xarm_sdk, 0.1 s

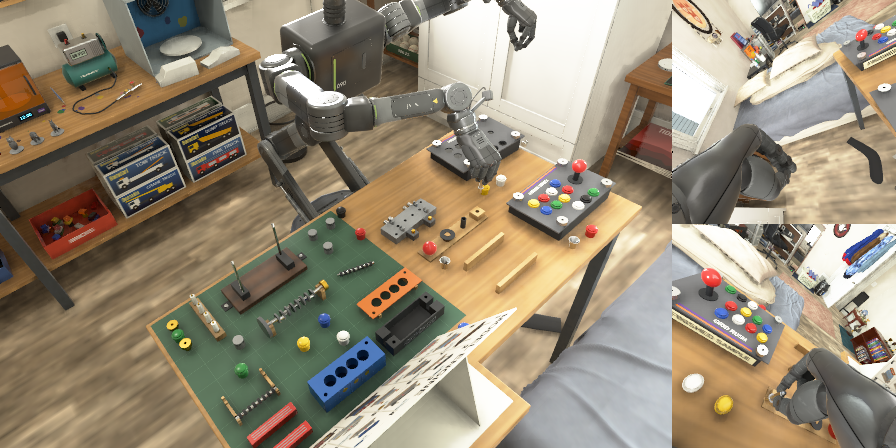R 634 -27 901, -1 0 -100, 100 -7 -1, 0, tips 15 38 124, 17 56 126, 6 44 63, -10 41 57, -22 41 51. L 369 462 993, 0 0 -100, -95 -30 0, 0, tips 12 -45 121, 24 -48 125, 6 -54 126, -10 -42 61, -22 -40 55. Base. Camera 1192 -866 1735, -59 40 -70, 63 77 -10
right.set_servo_cartesian([633.8, -26.8, 900.7, -179.6, -0.1, 85.8])
right.set_gripper_position(0)
right.move_thumb(14.8, 37.7, 124.4)
right.move_index(16.8, 56.0, 125.7)
right.move_middle(6.4, 44.1, 63.2)
right.move_ring(-9.7, 41.3, 56.6)
right.move_little(-21.8, 41.4, 51.2)
left.set_servo_cartesian([369.1, 462.0, 992.8, -179.9, -0.3, -72.2])
left.set_gripper_position(0)
left.move_thumb(12.5, -45.2, 121.1)
left.move_index(23.8, -47.6, 124.8)
left.move_middle(5.8, -53.9, 126.4)
left.move_ring(-10.1, -41.7, 60.8)
left.move_little(-21.7, -40.2, 55.0)
base.move(0.0, 0.0, 0.0)

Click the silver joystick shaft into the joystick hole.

right.set_servo_cartesian([609.4, 12.0, 909.5, -179.5, 0.0, 93.3])
right.move_thumb(17.7, 52.8, 119.4)
right.move_index(18.5, 40.9, 119.8)
right.move_middle(6.3, 44.8, 62.5)
right.move_ring(-9.8, 41.2, 56.7)
right.move_little(-21.4, 41.3, 51.0)
left.set_servo_cartesian([369.2, 462.2, 992.9, -179.9, -0.4, -72.2])
left.set_gripper_position(4)
left.move_thumb(13.5, -44.0, 122.1)
left.move_index(23.5, -46.9, 125.0)
left.move_middle(5.7, -51.5, 125.2)
left.move_little(-21.0, -40.2, 54.2)
base.move(0.0, 0.1, 0.0)
